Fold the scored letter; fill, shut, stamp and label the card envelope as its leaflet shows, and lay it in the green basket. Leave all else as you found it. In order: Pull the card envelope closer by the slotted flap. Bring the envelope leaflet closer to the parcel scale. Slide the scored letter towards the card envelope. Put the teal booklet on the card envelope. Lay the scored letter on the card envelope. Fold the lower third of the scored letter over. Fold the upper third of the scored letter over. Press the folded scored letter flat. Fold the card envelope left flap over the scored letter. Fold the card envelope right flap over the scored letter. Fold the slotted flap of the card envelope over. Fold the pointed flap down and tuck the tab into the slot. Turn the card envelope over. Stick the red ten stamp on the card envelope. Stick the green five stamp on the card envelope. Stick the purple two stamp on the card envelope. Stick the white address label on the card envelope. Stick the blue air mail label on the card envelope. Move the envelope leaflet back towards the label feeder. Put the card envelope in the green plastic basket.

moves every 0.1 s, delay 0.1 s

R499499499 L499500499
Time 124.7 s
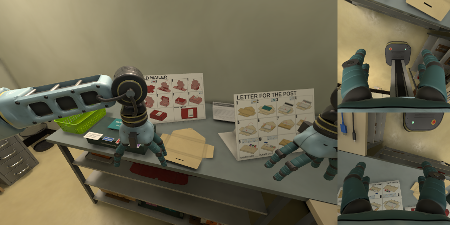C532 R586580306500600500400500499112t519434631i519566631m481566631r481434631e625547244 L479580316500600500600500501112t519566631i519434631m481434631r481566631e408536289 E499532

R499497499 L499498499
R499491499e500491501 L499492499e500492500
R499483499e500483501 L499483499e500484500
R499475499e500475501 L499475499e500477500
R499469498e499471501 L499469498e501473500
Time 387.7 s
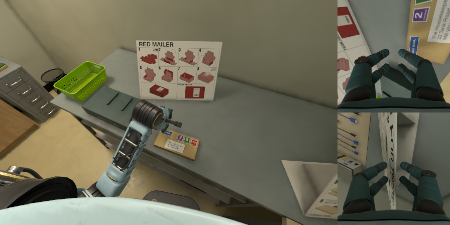C554 R671587277498597474506526596023t519480631i519520631m481520631r481480631e625541231 L494627332519587547467550420018t519517631i519483631m481483631r481517631e446619252 E510554

Rt500505500i500496500m500496500r500504500
Rt500505500i500495500m500495500r500505500
Rt500505500m500495500r500505500
R498498498t500505500i500496500m500495500r500505500
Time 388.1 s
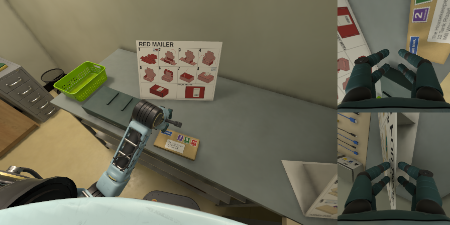C554 R671587277498597474506526596012t519487631i519515631m481515631r481485631e625541231 L494627332519587547467550420018t519517631i519483631m481483631r481517631e446619252 E510554

R498496494502500500500t500505500i500496500m500495500r500505500
R498494490503500500500t500499500i500496500m500495500r500505500
R497492484506500499500i500496500m500495500r500505500
R497490479507500499500i500495500m500500499r500505500
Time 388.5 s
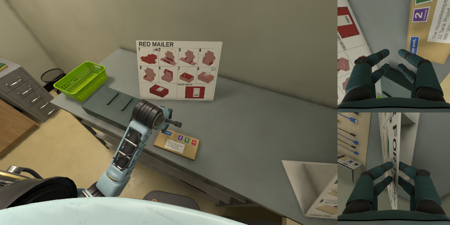C554 R671585275498597476506524597005t519489631i519511631m481510631r481491631e625544227 L494627332519587546467550420018t519517631i519483631m481483631r481517631e446619252 E510554

R497491478507500500500t500499500i500495500m500501500r500505500
R497492480506500500500t500503499i500497498m500496498r500503498
R497495483505500501500t500508497i500490495m500487495r500510495
R497495484504500500500t500513494i500482490m500479490r500517490e498504483 Le500500501
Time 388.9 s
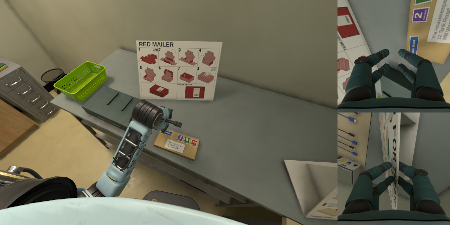C554 R670583269499599485506515599003t519489631i519509631m481510631r481493631e625550219 L494627332519587546467550420018t519517631i519483631m481483631r481517631e446619252 E510554

R498493481505500500500t500513493i500478487m500476487r500523486e497497478 Le500500501
R498489474507500499500e494496469
R497481468509500499500t500510495r500522487e493499466
R496469469509500499500e492492470 Le500500501
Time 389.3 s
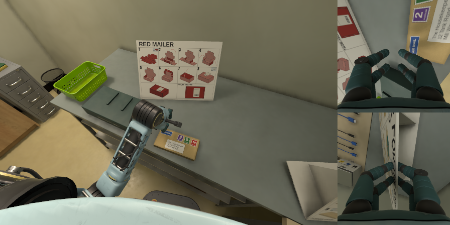C554 R670581262499600492507508599000t519494629i519507630m481507630r481494630e624550209 L494627332519587546467550420018t519517631i519483631m481483631r481517631e446619252 E510554

R489464483507500499500m500477487e493487481
R476470503e496486490
R466481521502499500500e499491499
R461491531e501493505
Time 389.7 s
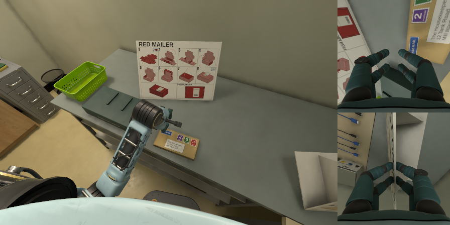C554 R665571259501600499507501600000t519493629i519507630m481507630r481494630e622547204 L494627332519586547467550420018t519517631i519483631m481483631r481517631e446619253 E510554

R460497534
R459499535
R459499535
R458499535500499501500
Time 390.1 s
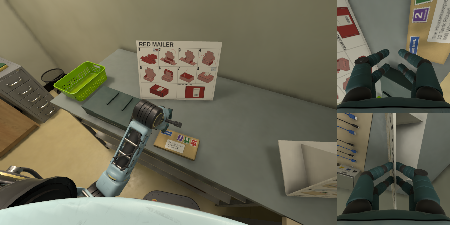C554 R652569271501600500506500600000t519493629i519507630m481507630r481494630e623546208 L494627332519587547467550420018t519517631i519483631m481483631r481517631e446619252 E510554

R459499535
R459499535
R459499536501499500500
R459499535
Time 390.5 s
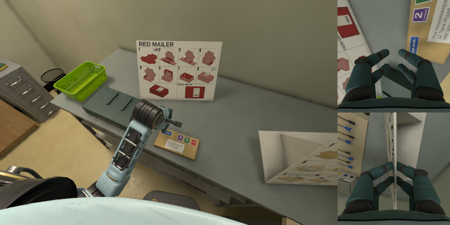C554 R638569283500600499505501600000t519493629i519507630m481507630r481494630e625547217 L494627332519587547467550420018t519517631i519483631m481483631r481517631e446619252 E510554

R459499535501499500500
R459498534e501499533 Le501500500
R462502532501499501500
R468508527
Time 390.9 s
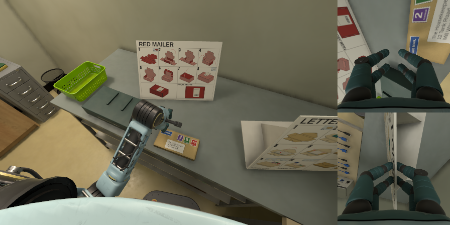C554 R624570296500600500504500600000t519493629i519507630m481507630r481494630e626547228 L494627332519587547467550420018t519517631i519483631m481483631r481517631e446619252 E510554

R476516519
R486521511
R493521509499499500500i500480489m500477486
R497516515496500500500
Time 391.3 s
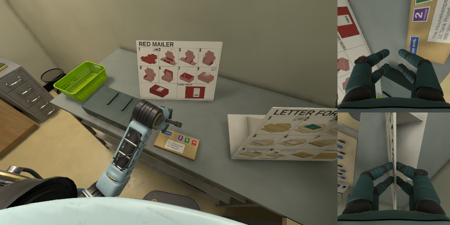C554 R617576302500600500503500600000t519493629i519507630m481507630r481494630e626548232 L494627331519587547467550420018t519517631i519483631m481483631r481517631e446619252 E510554

R498510523493500500500
R499507528492500500500
R499508529491500500500
R500510529491500500500e487498541
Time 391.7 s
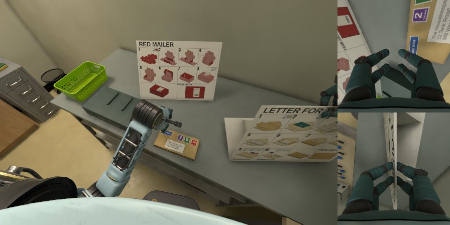C554 R617580310500600491503509600000t519493629i519507630m481507630r481494630e624548244 L494627332519586547467550420018t519517631i519483631m481483631r481517631e446619252 E510554

R500511528491500500500e485495540
R500512526492500500500e484493538
R500511522493500500500e484493533
R500509517495500500500e487494524 Le500498499
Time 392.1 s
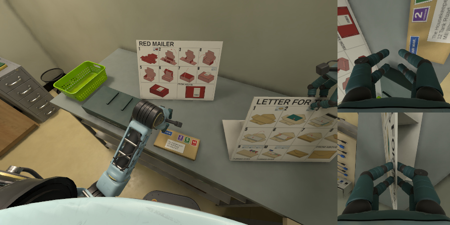C554 R617583320499598480503520598000t519493629i519507630m481507630r481494630e618546258 L494626331519586547467550420018t519517631i519483631m481483631r481517631e447619252 E510554

R500507511496500500500e489495518
R500506508497500500500e492495513 Le500497499
R500505505e494497509
hold
